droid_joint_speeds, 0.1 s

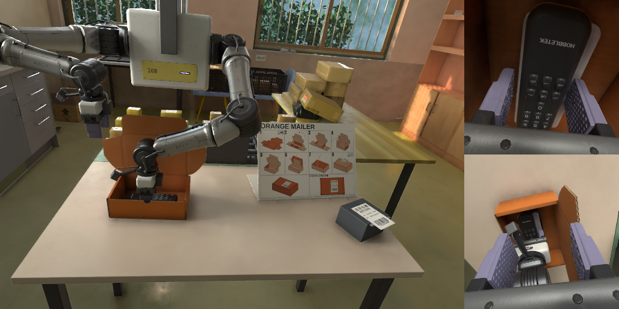R joints 93 50 -104 131 90 -81 -8, 364 -187 1068, -10 0 -100, -99 2 10, 60. L joints 67 9 -109 91 66 -70 -1, 408 -36 841, 0 0 -100, -100 2 0, 58. Torso joints 435. Base. Camera 1216 137 1436, -88 11 -45, 7 99 9

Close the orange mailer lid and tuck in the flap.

[0.02, -0.01, 0.02, -0.02, 0.03, -0.01, -0.01, 0.36, 0.48, 0.10, 0.06, 0.51, 0.34, -0.22, 0.21, 0.38, -0.010, 0.000, 0.000, 0.00]
